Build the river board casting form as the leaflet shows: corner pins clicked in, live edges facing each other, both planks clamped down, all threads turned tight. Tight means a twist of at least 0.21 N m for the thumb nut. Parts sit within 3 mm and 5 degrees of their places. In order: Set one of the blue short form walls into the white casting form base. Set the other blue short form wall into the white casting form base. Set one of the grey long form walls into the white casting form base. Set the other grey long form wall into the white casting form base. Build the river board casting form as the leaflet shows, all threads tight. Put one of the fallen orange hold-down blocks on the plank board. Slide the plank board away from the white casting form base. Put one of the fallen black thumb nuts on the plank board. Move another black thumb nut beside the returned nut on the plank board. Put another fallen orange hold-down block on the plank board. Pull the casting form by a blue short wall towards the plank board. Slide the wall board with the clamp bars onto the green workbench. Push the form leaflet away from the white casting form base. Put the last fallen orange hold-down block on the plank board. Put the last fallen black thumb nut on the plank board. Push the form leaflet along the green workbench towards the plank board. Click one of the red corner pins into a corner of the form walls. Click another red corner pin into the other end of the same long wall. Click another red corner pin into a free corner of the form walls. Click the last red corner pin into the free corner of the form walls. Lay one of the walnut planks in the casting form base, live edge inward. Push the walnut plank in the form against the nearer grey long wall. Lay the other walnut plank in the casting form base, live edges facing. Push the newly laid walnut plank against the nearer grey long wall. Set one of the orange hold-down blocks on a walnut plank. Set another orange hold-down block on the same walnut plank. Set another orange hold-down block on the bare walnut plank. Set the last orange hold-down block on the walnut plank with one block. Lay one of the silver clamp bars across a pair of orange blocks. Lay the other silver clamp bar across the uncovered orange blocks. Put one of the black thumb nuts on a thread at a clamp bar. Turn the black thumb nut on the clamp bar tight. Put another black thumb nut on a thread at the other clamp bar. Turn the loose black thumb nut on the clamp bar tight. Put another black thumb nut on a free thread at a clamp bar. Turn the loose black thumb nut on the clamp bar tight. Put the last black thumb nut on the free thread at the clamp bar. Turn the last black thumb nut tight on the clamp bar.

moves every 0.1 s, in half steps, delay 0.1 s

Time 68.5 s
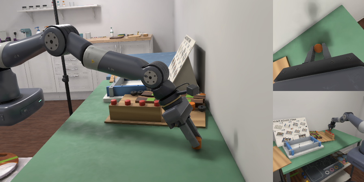C517 R539593411547585478457500410026e439515458

R494456551500502500500
R492464581503504499500
R489476600504504500500
R488484604504504502500
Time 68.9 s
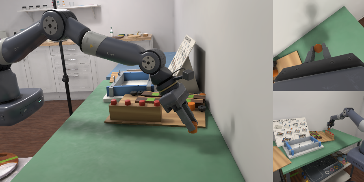C517 R538584422547585478456501410026e437502464

R488488606504504500500
R488490609504504500500
R488490609503504499500
R489490607503504499500
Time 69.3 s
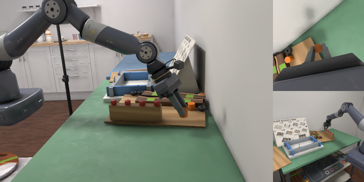C517 R536582445546586479453503412026e436490476

R490496601504504500500
R490508589504504500500
R490518567
R495520536
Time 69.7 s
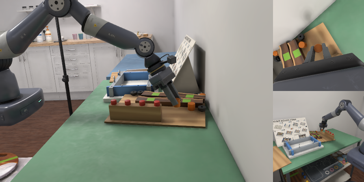C517 R534581465546586479451505413026e435485487

R498518512
R499508502
R497502501
hold
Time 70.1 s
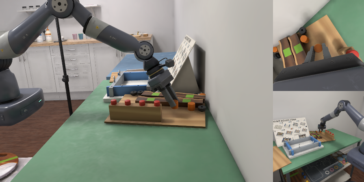C517 R533585472546586479451506413026e436486490

hold
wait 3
R499498497
hold
hold
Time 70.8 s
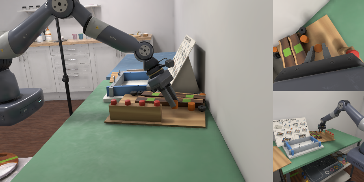C517 R533585472546586479451506413026e436486490

hold
R498506499
R496514500
R496518500
R497518501
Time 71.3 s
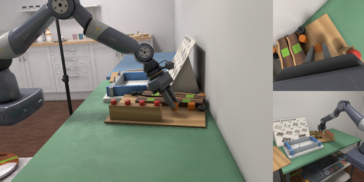C517 R533588472546586479451506413026e437487489

R498514499
R498508499
R498504499
hold
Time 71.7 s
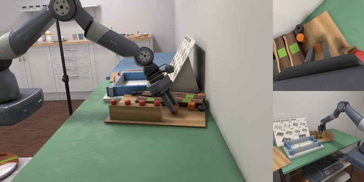C517 R533591472546586480450506413026e438489489

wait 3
R498502499500500500520
hold
R498500499
hold
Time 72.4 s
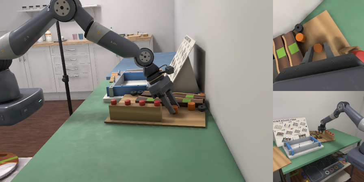C517 R533591472546587480451506413042e438490489

hold
hold
R498492499
R498478499
R496460498
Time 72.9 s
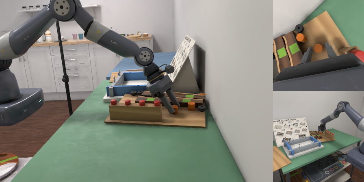C517 R533591472546586479451506413046e438489489

R494446499501500503500
R483440493503496508500
R463440485505490516500
R445448476509486523500
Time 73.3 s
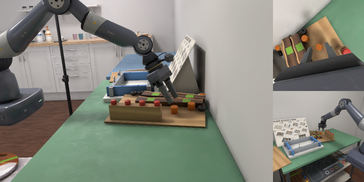C517 R531579471543589481452505412046e434483489

R435458473511482526500
R431466473512480529500
R429470472512478529500
R434484475512480524500
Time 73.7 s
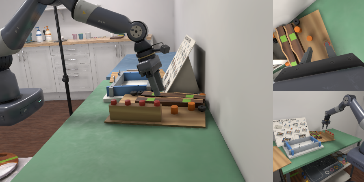C517 R517570465526596494464503407046e428475484

R444502478511484522500
R459516483508490515500
R478522491504494509500
R490518497
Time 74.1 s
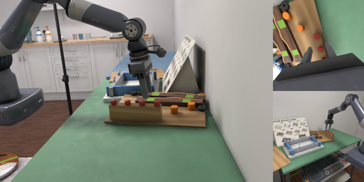C517 R506571461513599503473506404046e426473478

R496510498
hold
hold
hold
R502508501
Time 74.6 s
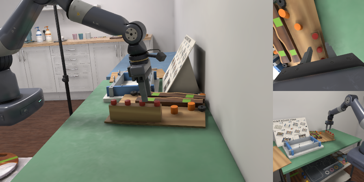C517 R506573461512599503474506404046e426474478

R504520502
R504530502
R504534502
R502536501
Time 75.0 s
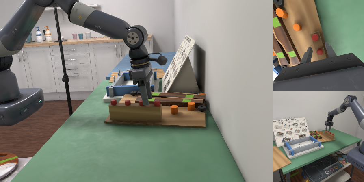C517 R507577461512599503474506404046e428477478

R502536501
R502536501
R504534502
R502528501
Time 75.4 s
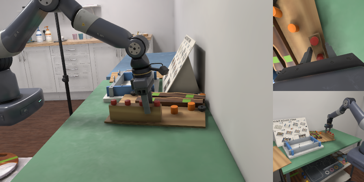C517 R508586461512599503474506404046e431481477

R500520500
R500510500
R500504500
hold
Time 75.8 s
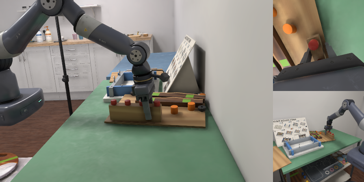C517 R508591462512599503474506404046e433484477

hold
hold
R498498499500500500460
R498498499500500500460
R497498501500500500460
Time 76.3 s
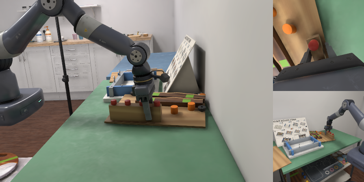C517 R508591462512599503474506404044e433484477

R497498501500500500465
hold
R498500499
R496498498500500500500
R497498496503500499500
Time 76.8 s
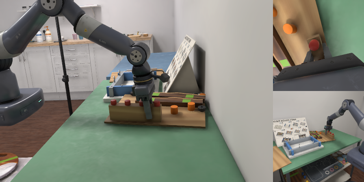C517 R508591462512599504474507404030e433484477

R497498489
R494498481
R492498476
R491496473
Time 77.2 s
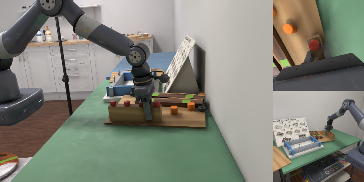C517 R508591460512599504475507404030e433484475

R491496473
R492496476504502500500
R492496476
R491494477
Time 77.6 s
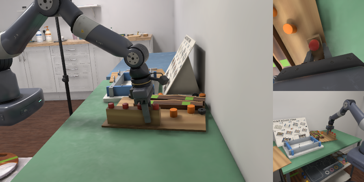C517 R506591454512599503474506404030e432485473

R491494477
R492494480508500497500
R494494481507500499500
R495494479505500498500
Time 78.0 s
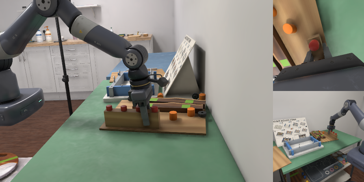C517 R505592449511599502474505403030e432485470

R494494481505500498500
R493496483
R495496484505498498500
R495496484
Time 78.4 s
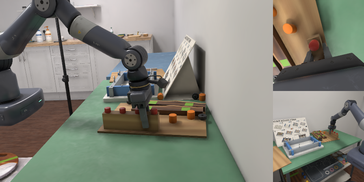C517 R504592444511599499475502403030e431486468

R495496484505500498500
R494498481505500498500
R494498481504498497500
R494498481
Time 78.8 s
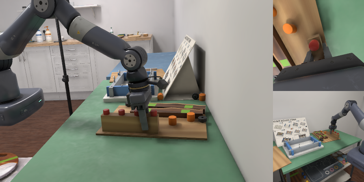C517 R503592440510599498476500403030e431486467

R493500483503498499500
R495500484501500498500
R495500488
R497500494
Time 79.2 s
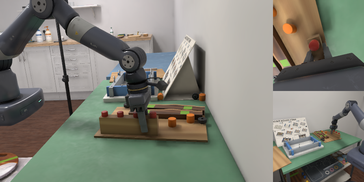C517 R503592437511599497477500403030e431487465

R497500496
hold
hold
hold
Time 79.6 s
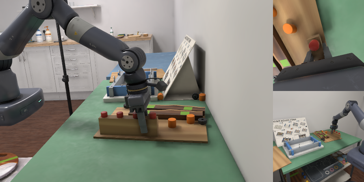C517 R502592435511599497477500403030e431487465

R495500488500498500500
R491500473
R489500460500496500500
R488500453
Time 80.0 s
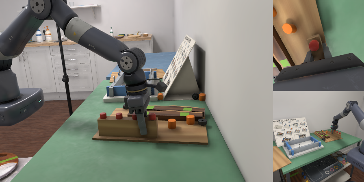C517 R502592432511599497478500402030e430487463

R487500448500496500500
R487498448
R487498446500496500500
R488498449
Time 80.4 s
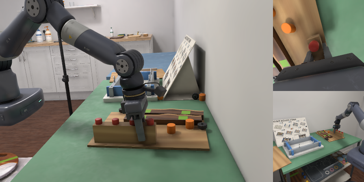C517 R500592422511599498481500402030e429489458

R489498452501496498500
R488498449
R487496451500496500500
R487496451500496500500
